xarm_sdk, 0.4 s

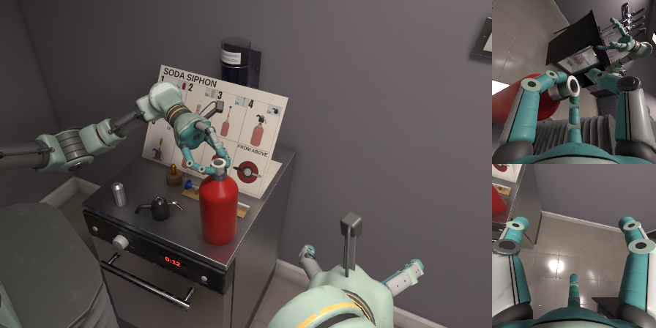R 450 -426 307, 74 17 -65, 11 -98 -13, 142, tips 0 -80 147, 69 40 147, -69 40 147. L 545 -28 233, -8 -97 -22, -3 -22 98, 35, tips 0 33 147, 19 -11 147, -19 -10 147. Base. Camera 141 -499 725, 57 54 -62, 72 -69 6
right.set_servo_cartesian([449.9, -425.8, 306.5, -168.2, -48.7, -2.4])
right.set_gripper_position(850)
right.move_thumb(0.0, -79.7, 146.9)
right.move_index(68.9, 39.7, 147.0)
right.move_middle(-68.8, 39.7, 147.0)
left.set_servo_cartesian([545.2, -27.9, 232.8, 102.8, -0.7, -4.7])
left.set_gripper_position(207)
left.move_thumb(0.0, 33.3, 147.0)
left.move_index(18.9, -10.5, 146.7)
left.move_middle(-18.6, -9.8, 146.8)
base.move(0.0, 0.0, 0.0)

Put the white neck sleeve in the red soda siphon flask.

right.set_servo_cartesian([424.6, -392.6, 319.1, -155.7, -35.9, -22.5])
right.set_gripper_position(654)
right.move_thumb(0.0, -64.6, 146.9)
right.move_index(52.0, 30.3, 147.1)
right.move_middle(-52.0, 30.3, 147.1)
left.set_servo_cartesian([545.6, -18.7, 250.9, 103.4, -0.6, -4.2])
left.set_gripper_position(257)
left.move_thumb(0.0, 38.8, 147.0)
left.move_index(22.9, -12.4, 147.0)
left.move_middle(-22.3, -12.3, 147.0)
